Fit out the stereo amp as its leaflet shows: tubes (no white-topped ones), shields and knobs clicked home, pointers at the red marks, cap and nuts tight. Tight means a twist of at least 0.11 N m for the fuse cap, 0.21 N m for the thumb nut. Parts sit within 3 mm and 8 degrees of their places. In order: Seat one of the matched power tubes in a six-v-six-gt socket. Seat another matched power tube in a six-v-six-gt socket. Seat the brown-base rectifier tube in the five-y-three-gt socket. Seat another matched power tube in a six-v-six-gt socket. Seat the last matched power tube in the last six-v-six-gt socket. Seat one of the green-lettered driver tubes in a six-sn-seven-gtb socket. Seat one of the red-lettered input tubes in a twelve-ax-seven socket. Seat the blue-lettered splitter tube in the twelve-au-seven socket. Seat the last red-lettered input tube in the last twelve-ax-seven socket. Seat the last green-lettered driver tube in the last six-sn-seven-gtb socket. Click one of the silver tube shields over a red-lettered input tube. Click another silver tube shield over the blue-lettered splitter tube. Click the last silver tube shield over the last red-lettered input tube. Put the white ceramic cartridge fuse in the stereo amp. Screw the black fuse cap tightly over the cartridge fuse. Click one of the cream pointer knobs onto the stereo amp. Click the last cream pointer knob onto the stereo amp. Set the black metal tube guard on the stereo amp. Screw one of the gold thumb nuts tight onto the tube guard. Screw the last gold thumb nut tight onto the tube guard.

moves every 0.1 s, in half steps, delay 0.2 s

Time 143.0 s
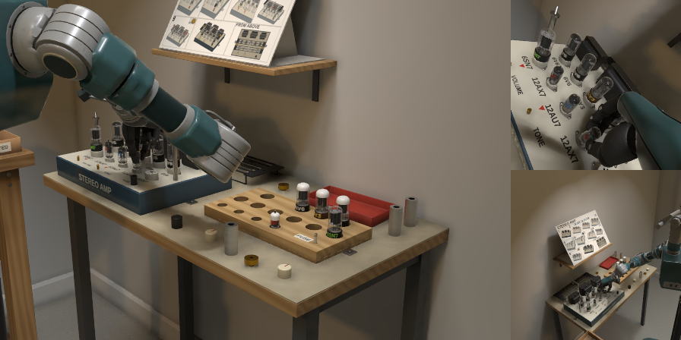C518 R425614637496600507524494597010t513535624i524560626m505559625r490541560l479540554e481588554

Rr500501498l500501498
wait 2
R496508498t502517494i497490497m499492497
R496500498t500500501i500499500m500499500r500499501l500500501
R498500500t500499500i500501500m500501500
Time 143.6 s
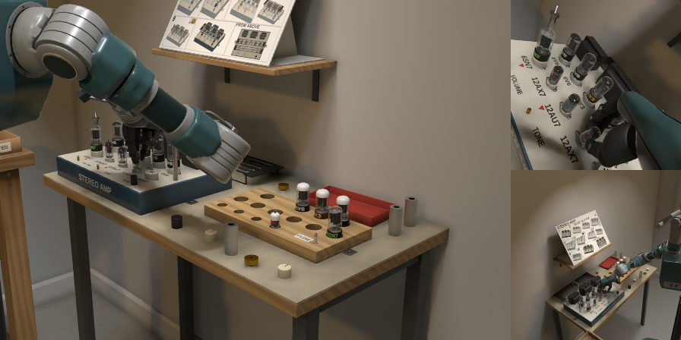C518 R425615637497600507524494597010t514535624i525559626m507559625r490542556l478542551e481588553

R498496498t500499500i500501500m501502500
R496474498t500499499i500502499m500503500
R500450496t500498499i500502499m500503499e511478517
R517432485t501492500i500509499m500508500r500500502l501498502e525464508
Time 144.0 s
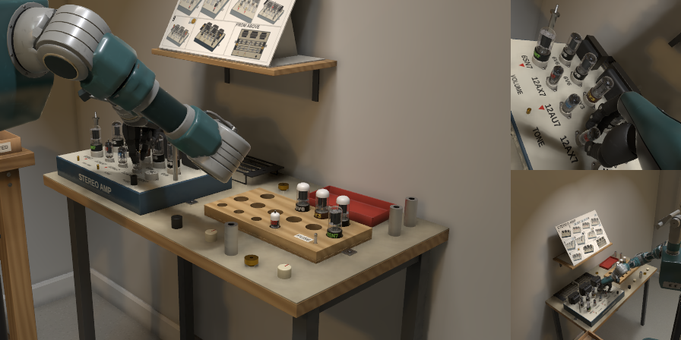C518 R425614637496600505524496597015t514532625i526562627m507560625r490541557l478542552e481588554

R540424473498498498500t501487500i499513499m500513500l500499503
R564436457498494498500i498510500m500510501r500499505l501498505
R579454448498494496500
R585468441496494496500l501499504
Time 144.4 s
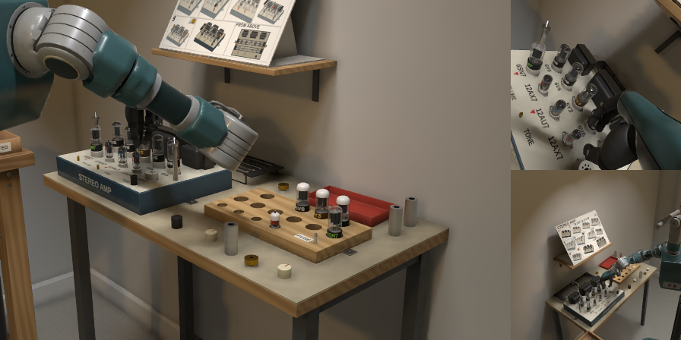C518 R430601634497600505524496597031t514524624i525570625m507569625r490541559l478540554e486582555

R585476441496492496500r500500502l500500502
R587484441498492496500r500500502
R587488439499492494500r500500502l500500501
R586492437499492494500r500500502
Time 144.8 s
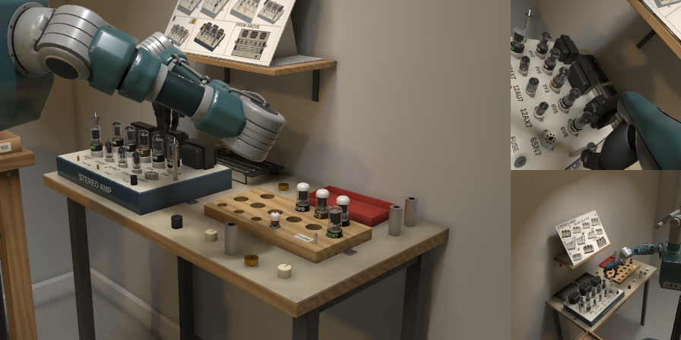C518 R449594622500600503519497598042t515518624i524575625m507574625r490540563l479539559e498571537

R586496437498492496500
R586500437498490496500
R586502437499490494500
R586506435499490494500
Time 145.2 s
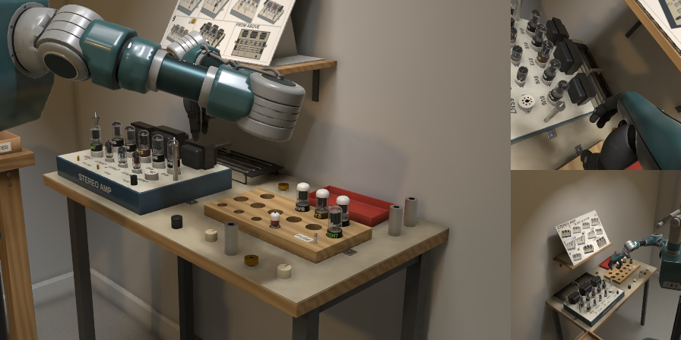C518 R468592609503600503513497599042t515518624i524575625m507574625r490540566l478539560e504554511

R584510435498490496500
R584512435498492496500e469394445
R584512435499492494500
R584512433499490494500
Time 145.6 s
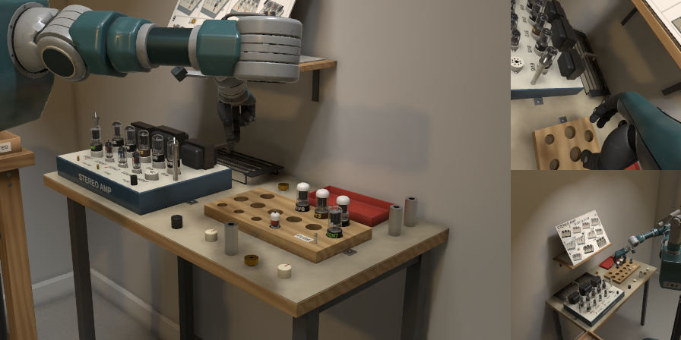C518 R486594597506600502506498600042t515518624i524575625m507574625r490540566l478539560e501528492

R582516433499490494500
R584516433499492494500
R584518433499492494500
R582520433499490494500
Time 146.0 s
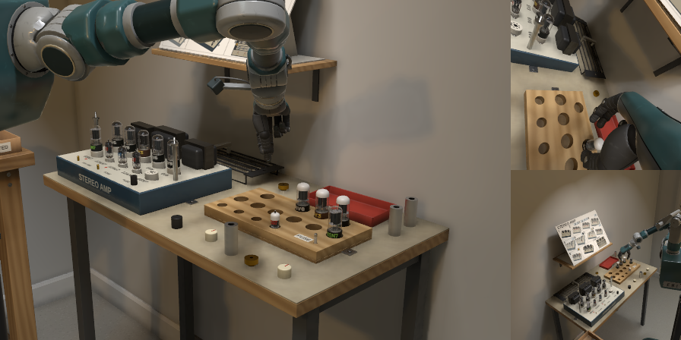C518 R507597582510599502498499600042t515518624i524575625m507574625r490540566l478539560e494511484

R578524432501488494500
R576528434501490494500
R569532440499490494500
R552536456
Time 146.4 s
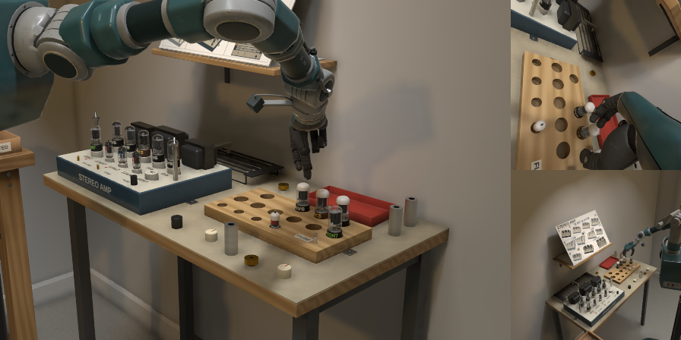C518 R526602567514599502492499600042t515518624i524575625m507574625r490540566l478539560e491513479

R530536472498496498500
R511524487
hold
hold
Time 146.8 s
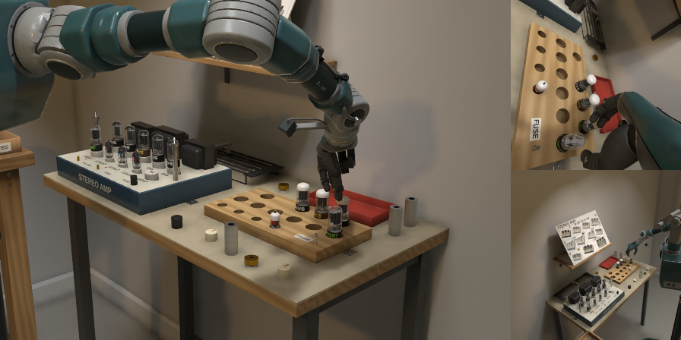C518 R538610558516599503487500599042t515518624i524575625m507574625r490540566l478539560e492520477

hold
R498524504500498498500
R499548506
R500556504
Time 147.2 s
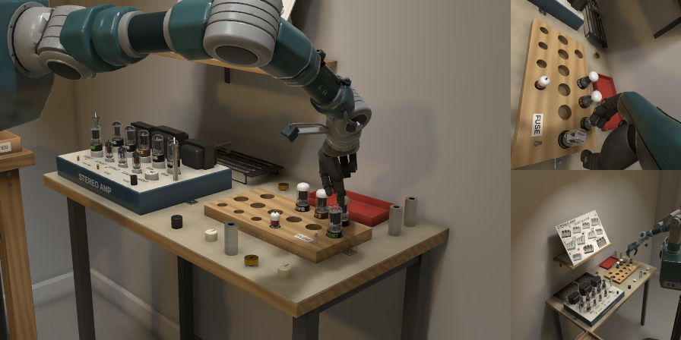C518 R539611557517599502487500599042t515518624i524575625m507574625r490540566l478539560e492520478

R500548500
R496528500
hold
hold
